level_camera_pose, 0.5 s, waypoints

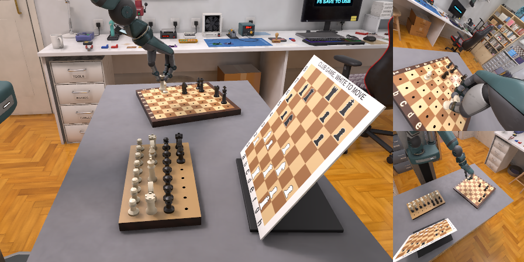R -112 306 971, -1 100 -1, 86 1 50, 6, tips 15 36 124, 24 58 125, 6 56 125. Camera 1274, 0 46 89, 100 0 0
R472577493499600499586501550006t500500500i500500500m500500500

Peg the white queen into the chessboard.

R472586496500600500586500552000t500504499i500499500m500499499
